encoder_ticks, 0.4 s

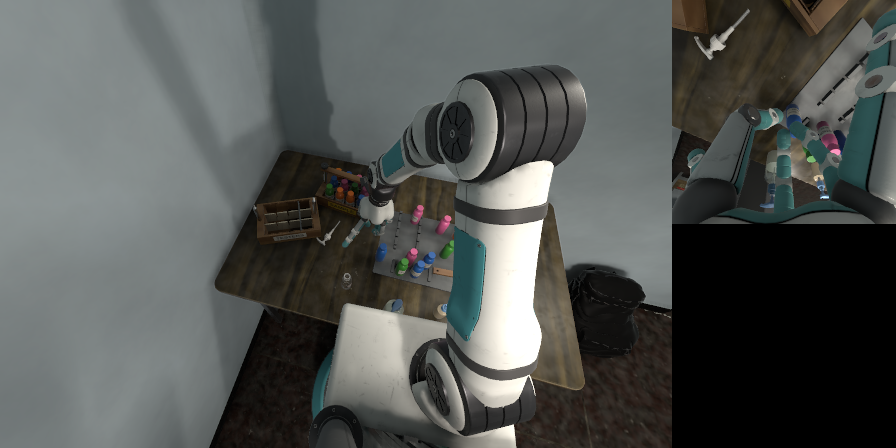R joints -22 31 119 1 30 134, 478 175 159, 0 1 -100, -37 -93 0, 15, tips 0 -15 147, 113 -36 129, 9 12 146, -9 12 147, -111 -36 131. Torso joints 742. Base. Camera 9 202 923, 51 10 -86, 20 -98 0
1793,2400,3403,2056,2386,3568,15,0,-15,147,113,-36,129,9,12,146,-9,12,147,-111,-36,131,742,0,0,2048

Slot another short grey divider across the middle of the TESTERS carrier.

1924,2368,3500,2041,2323,3637,15,0,-15,147,112,-37,130,9,12,146,-9,12,147,-114,-37,128,742,0,0,2048
